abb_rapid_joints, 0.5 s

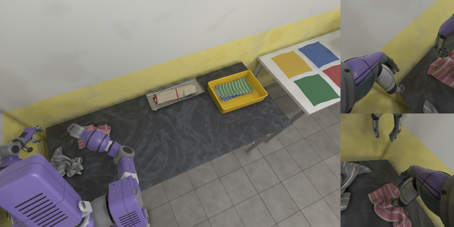R joints 68 5 -47 77 29 -70 15, 591 62 161, 7 2 -100, 85 52 7, 43, tips 15 18 124, 21 76 126, 4 76 125, -13 76 121. L joints 59 33 -16 82 48 -67 -9, 639 261 222, 23 -9 -97, -91 33 -25, 43, tips 15 -18 124, 21 -76 125, 4 -76 125, -13 -77 122. Torso joints 499. Base. Camera -82 -331 1308, 45 -18 -87, -37 -93 0
T_ROB_R: MoveAbsJ [67.9,5.5,-47.1,77.2,29.2,-70.4,15.2], vmax, fine, tool0;
T_ROB_R: g_MoveTo 43.4;
T_ROB_R: Set_thumb [15.0,17.6,124.3];
T_ROB_R: Set_index [21.0,76.0,125.6];
T_ROB_R: Set_middle [4.2,76.0,125.4];
T_ROB_R: Set_ring [-12.9,76.4,121.2];
T_ROB_L: MoveAbsJ [59.3,32.8,-16.0,82.3,48.2,-66.6,-9.3], vmax, fine, tool0;
T_ROB_L: g_MoveTo 43.2;
T_ROB_L: Set_thumb [14.7,-17.7,124.1];
T_ROB_L: Set_index [20.7,-75.8,125.3];
T_ROB_L: Set_middle [3.7,-76.0,125.0];
T_ROB_L: Set_ring [-12.6,-76.5,121.7];
Set_torso [498.6];
Set_base [0.0,0.0,0.0];

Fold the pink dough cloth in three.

T_ROB_R: MoveAbsJ [71.0,-0.3,-48.6,67.2,35.2,-67.4,6.0], vmax, fine, tool0;
T_ROB_R: g_MoveTo 43.6;
T_ROB_R: Set_thumb [15.0,17.4,124.3];
T_ROB_R: Set_index [21.0,76.1,125.5];
T_ROB_R: Set_middle [4.2,76.1,125.4];
T_ROB_R: Set_ring [-12.9,76.6,121.2];
T_ROB_L: MoveAbsJ [61.9,34.9,-14.4,75.0,56.7,-65.9,-21.0], vmax, fine, tool0;
T_ROB_L: g_MoveTo 43.4;
T_ROB_L: Set_thumb [14.8,-17.4,124.1];
T_ROB_L: Set_index [20.6,-75.9,125.3];
T_ROB_L: Set_middle [3.7,-75.9,125.0];
T_ROB_L: Set_ring [-12.6,-76.7,121.7];
Set_base [0.0,-0.1,0.0];
